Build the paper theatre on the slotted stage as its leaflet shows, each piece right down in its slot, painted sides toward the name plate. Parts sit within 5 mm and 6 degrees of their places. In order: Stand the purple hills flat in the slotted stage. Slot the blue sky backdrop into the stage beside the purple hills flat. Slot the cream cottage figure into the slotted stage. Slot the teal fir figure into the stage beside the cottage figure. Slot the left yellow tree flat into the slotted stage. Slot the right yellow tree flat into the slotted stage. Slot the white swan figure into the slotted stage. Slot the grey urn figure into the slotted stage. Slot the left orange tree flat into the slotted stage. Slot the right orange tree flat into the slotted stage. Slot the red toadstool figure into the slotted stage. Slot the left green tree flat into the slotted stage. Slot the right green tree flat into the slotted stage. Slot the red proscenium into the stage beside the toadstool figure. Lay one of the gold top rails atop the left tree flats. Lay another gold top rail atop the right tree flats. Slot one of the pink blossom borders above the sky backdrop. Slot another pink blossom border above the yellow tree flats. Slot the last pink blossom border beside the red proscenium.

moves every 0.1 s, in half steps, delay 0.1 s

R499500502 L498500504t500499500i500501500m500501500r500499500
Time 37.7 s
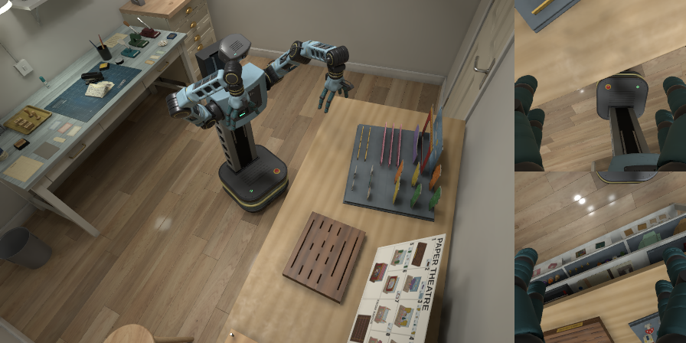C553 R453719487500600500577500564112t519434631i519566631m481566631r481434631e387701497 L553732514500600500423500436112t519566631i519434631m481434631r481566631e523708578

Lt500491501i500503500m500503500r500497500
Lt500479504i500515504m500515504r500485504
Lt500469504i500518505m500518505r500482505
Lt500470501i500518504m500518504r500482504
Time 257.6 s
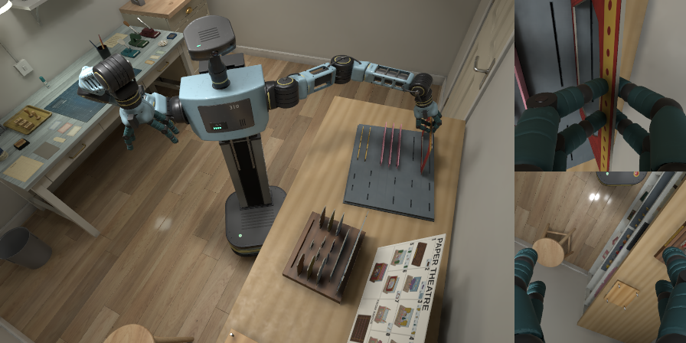C553 R401650399500600500600500508112t519434631i519566631m481566631r481434631e352632445 L646747474537592487587461471000t519514631i519500626m481499627r481514632e558695518

L497482501e501504498
L497474501
L497468503
L497464503
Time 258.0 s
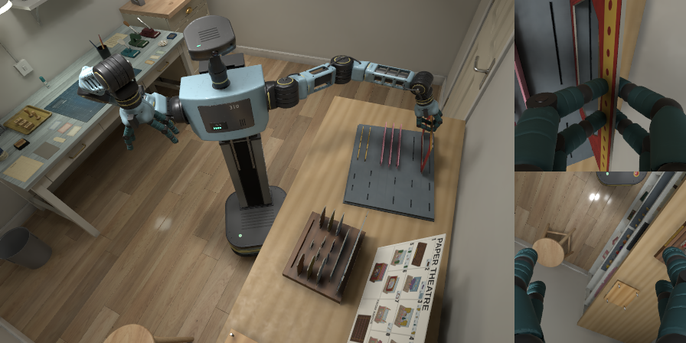C553 R401650399500600500600500508112t519434631i519566631m481566631r481434631e352632445 L646744474537592487587461471000t519514631i519500626m481499627r481514632e558695518

L497464503
L497474501
hold
hold
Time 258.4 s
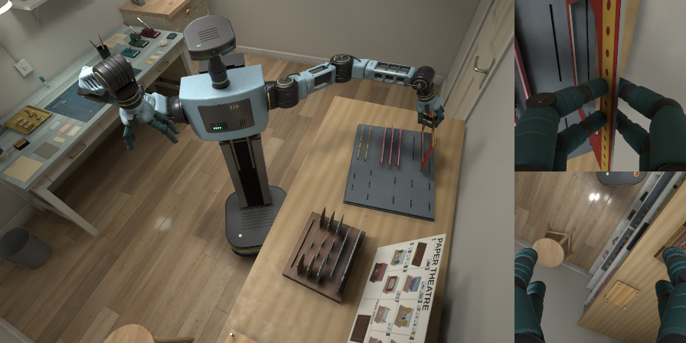C553 R401650399500600500600500508112t519434631i519566631m481566631r481434631e352632445 L646739474537592487587461471000t519514631i519500626m481499627r481514632e558694518

hold
hold
L486490492
L472484480
L452474465
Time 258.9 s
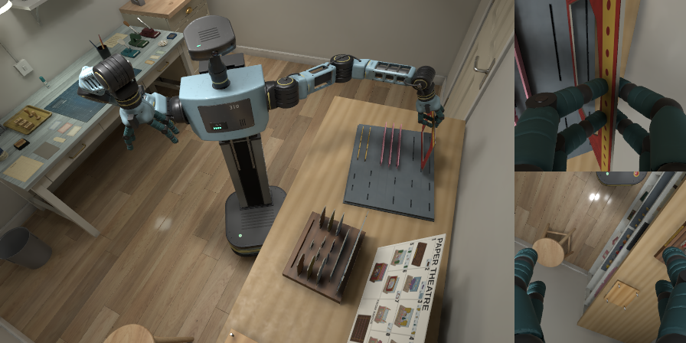C553 R401650399500600500600500508112t519434631i519566631m481566631r481434631e352632445 L646739474537592487587461471000t519514631i519500626m481499627r481514632e558693518

L433466451500502500500e489500517
L416458440
L403452430499504502500
L392450426
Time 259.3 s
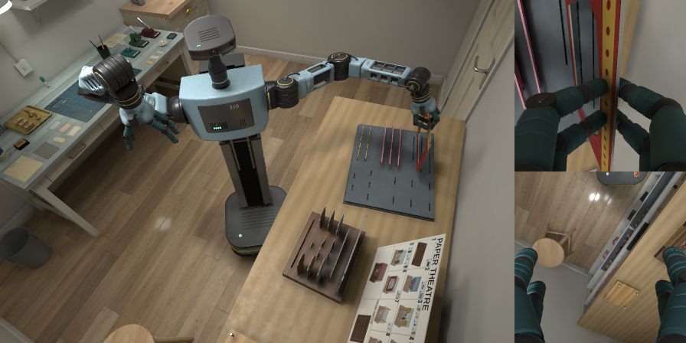C553 R401650399500600500600500508112t519434631i519566631m481566631r481434631e352632445 L636734467538592487587460470000t519513631i519500626m481500627r481514632e556693521

L386448426498504504500e494494509
L383450427498504504500e499498502
L381450430497506503500e501500498
Re500500500 L379452431e508498490
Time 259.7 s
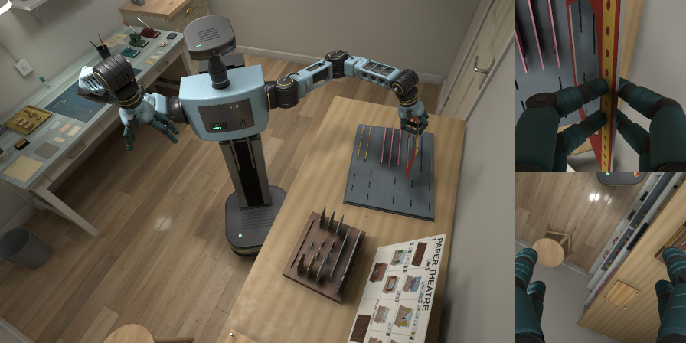C553 R401650399500600500600500508112t519434631i519566631m481566631r481434631e352632445 L619726454537592486587461469000t519513631i519500626m481500627r481514632e555692523

L377452435498506504500e513496484
Re502504501 L376454434e519496475
L375454436498506504500e524494462
L375454436498506504500e529490456
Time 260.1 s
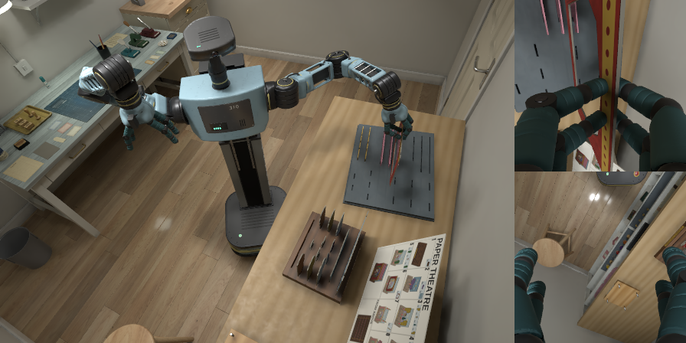C553 R401650399500600500600500508112t519434631i519566631m481566631r481434631e352633445 L599718443536592484586461467000t519513631i519500626m481500627r481514632e556691521

L374456438498506504500
L372458437499506502500e536476437
L373460436499506502500e535474426
L371464435498506504500e536476411
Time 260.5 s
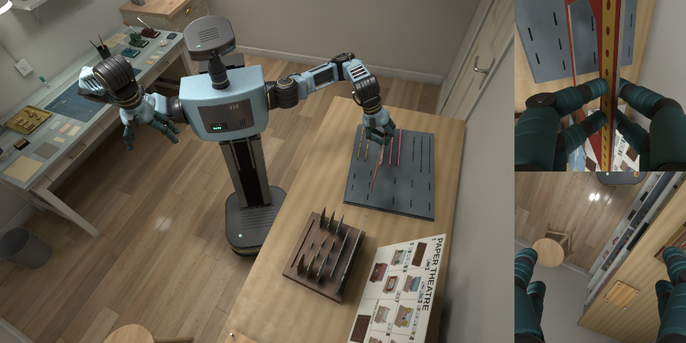C553 R401650399500600500600500508112t519434631i519566631m481566631r481434631e352632445 L579711433535592483585461465000t519513631i519500626m481500627r481514632e561689513

L371466435498506504500e537484392
L372470433498506504500
L372472433498506504500
L380480434498506504500
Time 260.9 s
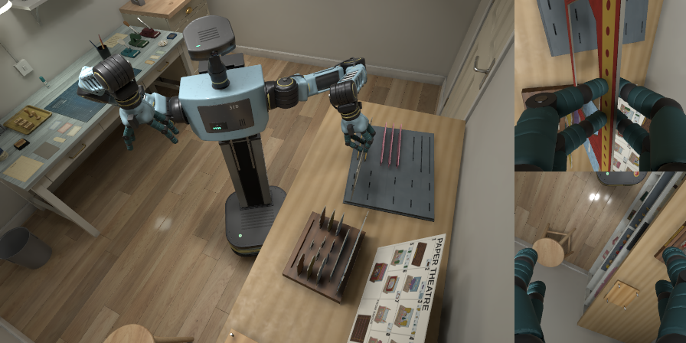C553 R401650399500600500600500508112t519434631i519566631m481566631r481434631e352632445 L559706422534592481584461463000t519513631i519500626m481500627r481514632e567686497

Re500500500 L387484439498506504500e502478372
L390490436e489462377
L387494433497504501500
L386504426498504499500
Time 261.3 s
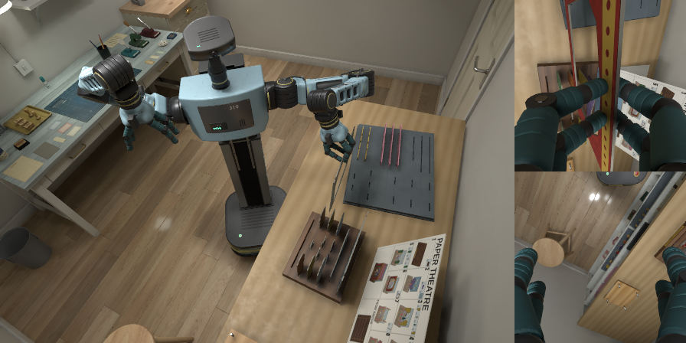C553 R401650399500600500600500508112t519434631i519566631m481566631r481434631e352632445 L540703411532593480584463460000t519513631i519500626m481500627r481514632e568683475

L386518419497506501500t500501500r500501499
L391534413r500502499
L398550411499506502500i500504497r500503499
L409568411t500498499i500503498m500502499r500500499
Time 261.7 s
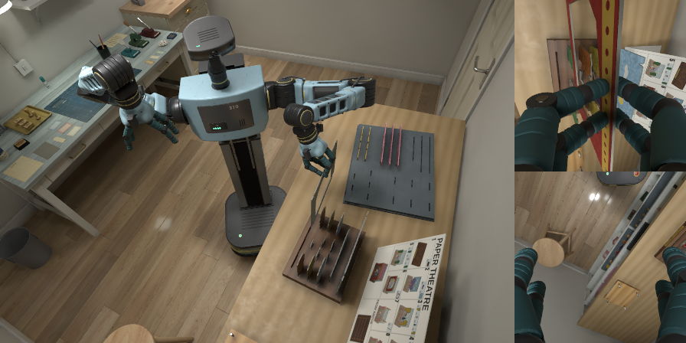C553 R401650399500600500600500508112t519434631i519566631m481566631r481434631e352632445 L522706398532592479583462459000t519516632i519501625m481501626r481517632e562676455

L423582413497506503500t500495499r500496499
L438594419t500493498r500493498
L452600427
L466598441497504501500
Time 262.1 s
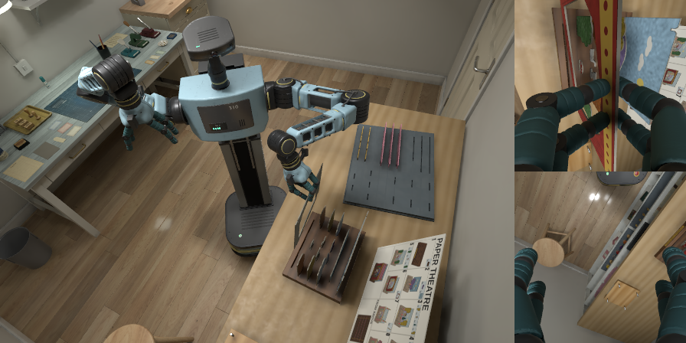C553 R401650399500600500600500508112t519434631i519566631m481566631r481434631e352632445 L509718383531593478582463457000t519515631i519501625m481502626r481517632e554677440

L477588456t500499500i500504498r500495499e476528469
L485570472e484518481
L493552486497502501500t500499499r500495499
L496532494t500497499r500494499
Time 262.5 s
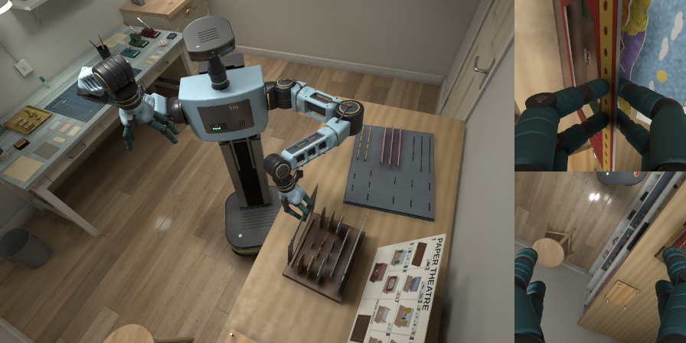C553 R401650399500600500600500508112t519434631i519566631m481566631r481434631e352632445 L504733374530593478582463456000t519515632i519501625m481502626r481516632e549682433

Lt500496498r500493498
L500506500t500495498m500503499
hold
hold
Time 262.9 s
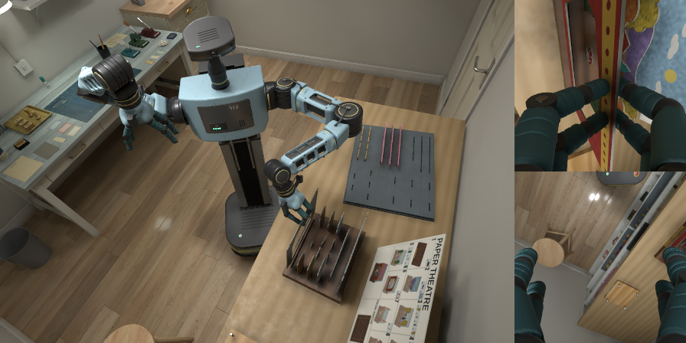C553 R401650399500600500600500508112t519434631i519566631m481566631r481434631e352632445 L504737373530593477582463456000t519515631i519501625m481501626r481515632e548683433

hold
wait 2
L500498504
hold
L501500503
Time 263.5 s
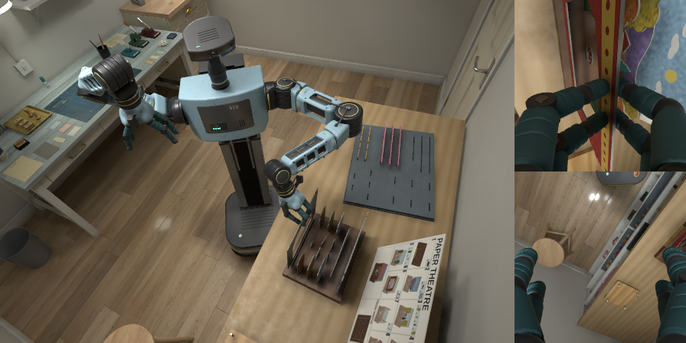C553 R401650399500600500600500508112t519434631i519566631m481566631r481434631e352632445 L504737373530593477582463456000t519515631i519501625m481501626r481515632e549683433

L501500503
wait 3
L498498504496502498500
L498498506493502497500
L498498506493502497500
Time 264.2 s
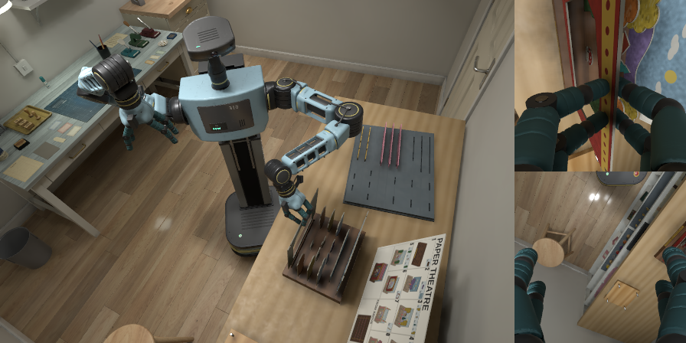C553 R401650399500600500600500508112t519434631i519566631m481566631r481434631e352632445 L504737373530592476581462456000t519515631i519501625m481501626r481515632e549683433

L498500504
hold
hold
hold
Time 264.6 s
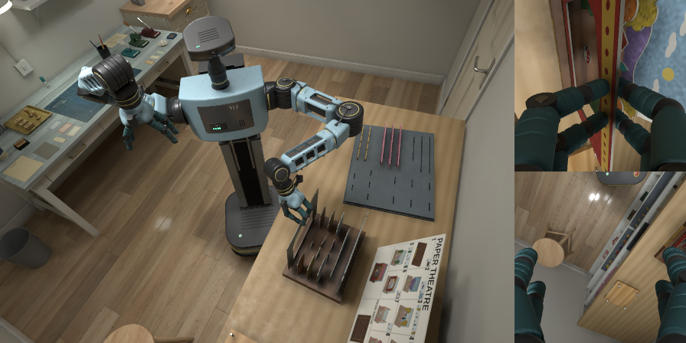C553 R401650399500600500600500508112t519434631i519566631m481566631r481434631e352632445 L504737374531591473581460456000t519515631i519501625m481501626r481515632e549683433

L499502502
L499504502
L499508502
L499510502
